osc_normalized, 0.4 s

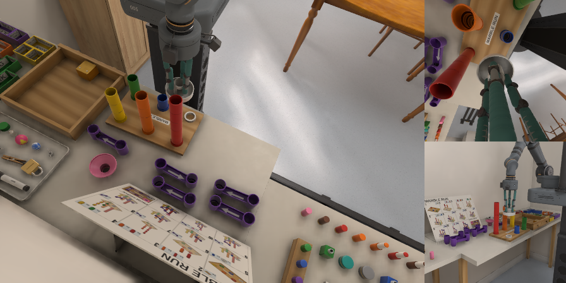R 277 174 206, 1 -1 -100, -45 -89 0, 34. Base. Camera 747 394 791, -49 -9 -87, -36 93 11

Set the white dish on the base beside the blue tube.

[-0.120, 0.156, -0.527, 0.008, 0.008, -0.257, 0.55, 0.000, 0.000, 0.000]
